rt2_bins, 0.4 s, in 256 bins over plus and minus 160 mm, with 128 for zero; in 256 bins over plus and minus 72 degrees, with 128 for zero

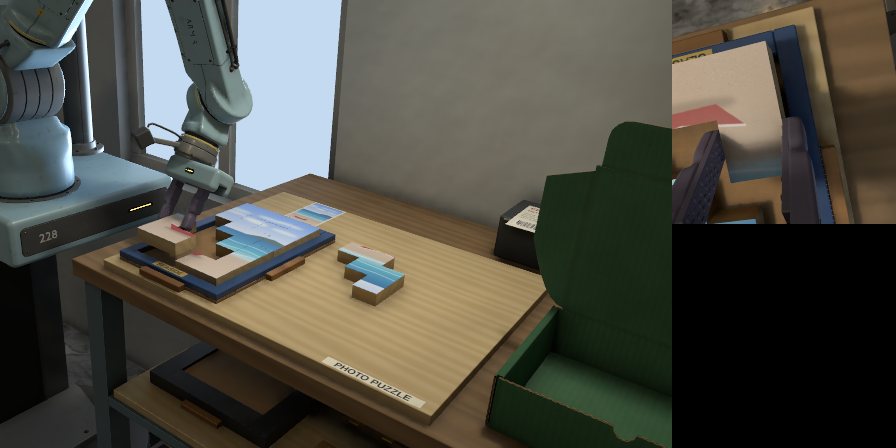R 356 47 71, -1 -55 -83, -100 1 0, 38. Base. Camera 1070 -578 456, -51 77 -38, 82 57 8

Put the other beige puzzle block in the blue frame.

0 127 127 124 128 128 128 152 128 128 128
